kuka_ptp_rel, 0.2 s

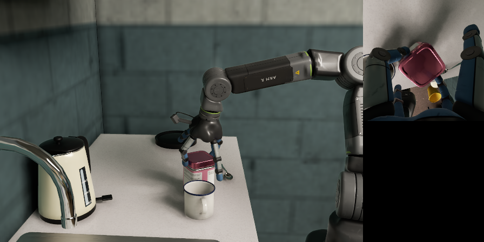R joints -97 -25 -78 109 140 -69 -31, 471 -18 118, 26 -14 -96, -48 -88 0, 81, tips 0 -49 146, 100 0 140, 0 48 146, -100 0 141. Camera 65 935 555, 42 -86 -29, -90 -44 0

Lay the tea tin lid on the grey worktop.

PTP_REL {A1 0.63, A2 -0.02, A3 1.38, A4 -1.74, A5 0.54, A6 -2.02, A7 -0.74}
GRIP(65.8)
SET_index({index_x -1.7, index_y 0.0, index_z 0.9})
SET_middle({middle_x 0.1, middle_y 1.0, middle_z 1.0})
SET_ring({ring_x 2.0, ring_y 0.0, ring_z 1.1})
